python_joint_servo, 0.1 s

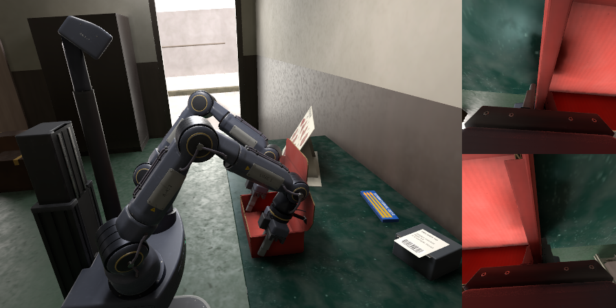R joints -28 47 -25 85 2 80 8, 431 -123 26, -43 -2 -90, 3 -100 0, 10. L joints -12 42 0 89 -13 77 25, 423 121 26, -39 -1 -92, 3 -100 0, 13. Torso joints 360. Base. Camera 328 -822 622, 4 93 -37, 100 -7 -6
right.servo_j([-0.497, 0.819, -0.439, 1.483, 0.034, 1.393, 0.142])
right.gripper.move(0.010)
left.servo_j([-0.218, 0.732, 0.006, 1.549, -0.225, 1.348, 0.428])
left.gripper.move(0.013)
torso.move(0.360)
base.move(0.000, 0.000, 0.000)

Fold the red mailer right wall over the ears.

right.servo_j([-0.480, 0.856, -0.430, 1.482, 0.041, 1.380, 0.129])
right.gripper.move(0.008)
left.servo_j([-0.215, 0.735, 0.006, 1.542, -0.222, 1.358, 0.427])
torso.move(0.358)
